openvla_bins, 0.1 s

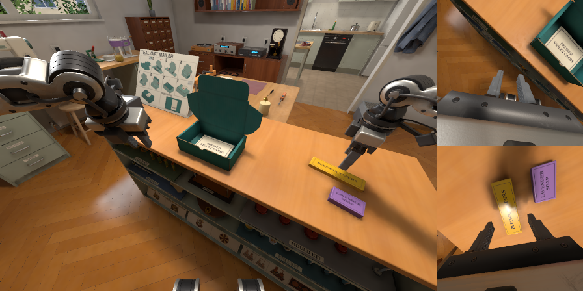R 399 40 451, 0 74 67, -69 49 -54, 72. L -220 -7 413, 0 47 88, 100 1 0, 30. Base. Head 0 42. Camera 414, 0 -74 -67

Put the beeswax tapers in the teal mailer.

129 135 137 128 128 128 168 128 128 128 128 128 128 70 128 128 128 128 128
